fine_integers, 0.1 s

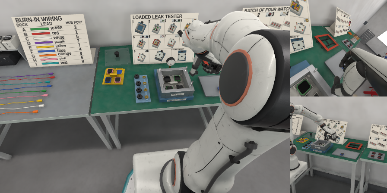R 531 -205 129, 0 1 -100, 30 -96 -1, 25, tips 24 34 155, 23 99 156, 9 62 105, -14 57 94, -30 55 85. Base. Head -6 54. Camera 14 148 673, 59 -6 -81, -10 -99 0
53101,-20520,12869,-30986,-4675,13,2504,2365,3420,15452,2348,9916,15626,902,6192,10495,-1402,5681,9408,-3018,5521,8460,0,0,0,-1045,9410

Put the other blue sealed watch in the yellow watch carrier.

51666,-27057,11014,-31499,-2384,117,2544,2303,3411,15449,2324,9899,15616,904,6193,10507,-1411,5698,9334,-2981,5516,8468,-1,-2,-2,-1060,9408
